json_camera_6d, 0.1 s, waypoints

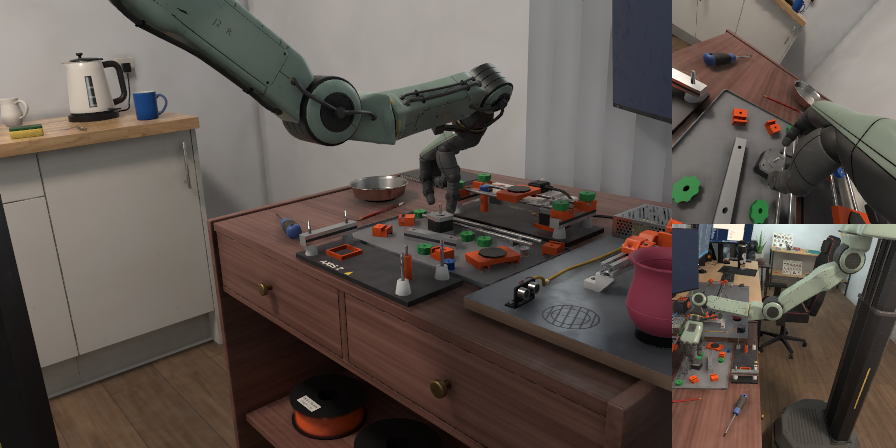R 214 -49 1256, 6 95 30, -41 -25 88, 31, tips 19 21 149, 19 91 150, 8 52 90, -13 48 79. Base. Camera 412, -6 -95 -30
{"arm": {"position": [0.214, -0.049, 1.256], "rotation": [-0.908, 0.179, -0.378, -0.414, -0.249, 0.876], "gripper": 0.031, "thumb": [0.019, 0.021, 0.149], "index": [0.019, 0.091, 0.150], "middle": [0.008, 0.052, 0.090], "ring": [-0.013, 0.048, 0.079]}, "base": [0.000, 0.000, 0.000]}

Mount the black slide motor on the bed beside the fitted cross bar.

{"arm": {"position": [0.215, -0.035, 1.261], "rotation": [-0.906, 0.187, -0.379, -0.417, -0.248, 0.874], "gripper": 0.031, "thumb": [0.019, 0.022, 0.149], "index": [0.019, 0.090, 0.150], "middle": [0.008, 0.051, 0.089], "ring": [-0.013, 0.049, 0.079]}, "base": [0.000, 0.000, 0.001]}
